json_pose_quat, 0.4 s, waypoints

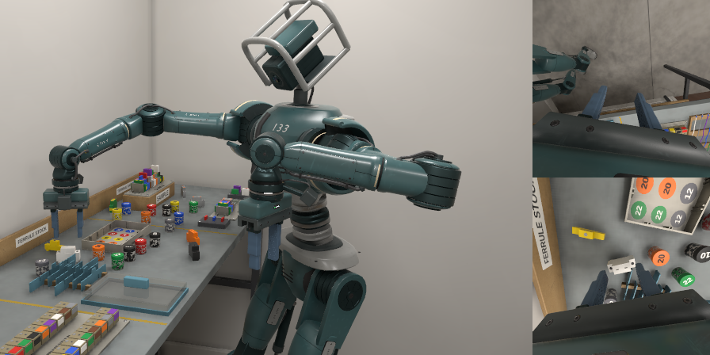R 590 -258 960, 0 1 -100, -96 29 1, 50. L 327 370 1080, -1 0 -100, 90 43 -1, 50. Base. Camera 793 1195 1457, -48 -85 -23, -88 48 4
{"right": {"position": [0.590, -0.258, 0.960], "rotation": [0.003, -0.595, 0.804, 0.006], "gripper": 0.050}, "left": {"position": [0.327, 0.370, 1.080], "rotation": [0.006, -0.534, -0.846, 0.002], "gripper": 0.050}, "base": [0.000, 0.000, 0.000]}

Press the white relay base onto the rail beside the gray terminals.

{"right": {"position": [0.590, -0.257, 0.958]}}
